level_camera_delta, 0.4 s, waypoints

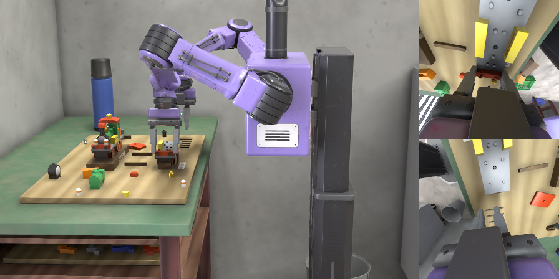R -100 421 1916, 0 100 0, -100 0 7, 23. L -142 451 1715, -2 96 -29, 100 0 -8, 55. Base. Camera 526, 0 24 97, 100 2 0

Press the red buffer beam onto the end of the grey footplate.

R500500501500501500500 L500496500500500500490 B500500500
